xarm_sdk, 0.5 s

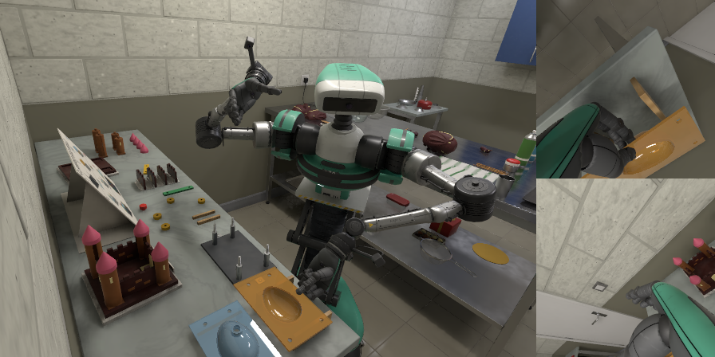R 495 -145 492, 62 78 -4, 73 -60 -33, 96, tips 15 -12 123, 21 106 124, 4 106 125, -13 107 122, -28 104 102. L 615 58 73, 88 -48 -2, 2 0 100, 0, tips 15 -40 123, 24 -52 125, 6 -52 125, -10 -43 56, -22 -41 51. Base. Camera 1169 172 658, -83 -33 -45, -40 91 7
right.set_servo_cartesian([495.1, -144.7, 492.0, -97.0, -70.4, -31.8])
right.set_gripper_position(850)
right.move_thumb(14.9, -12.0, 123.1)
right.move_index(21.1, 105.6, 124.2)
right.move_middle(3.9, 106.3, 125.3)
right.move_ring(-12.5, 106.7, 121.6)
right.move_little(-28.1, 104.4, 102.2)
left.set_servo_cartesian([615.1, 58.3, 73.2, 90.9, 0.6, 61.4])
left.set_gripper_position(0)
left.move_thumb(15.5, -39.9, 123.2)
left.move_index(23.8, -51.9, 125.1)
left.move_middle(6.3, -51.8, 124.9)
left.move_ring(-10.0, -42.7, 55.8)
left.move_little(-21.8, -41.2, 50.8)
base.move(0.0, 0.0, 0.0)

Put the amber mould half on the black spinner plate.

right.set_servo_cartesian([495.0, -144.8, 491.9, -97.1, -70.4, -31.8])
left.set_servo_cartesian([610.6, 51.3, 99.1, 90.7, 0.5, 61.4])
left.move_thumb(22.9, -84.8, 90.8)
left.move_index(16.5, -26.2, 110.1)
left.move_middle(3.7, -27.9, 108.3)
left.move_ring(-10.3, -42.1, 55.9)
left.move_little(-21.1, -40.7, 51.3)
base.move(0.1, 0.0, 0.0)
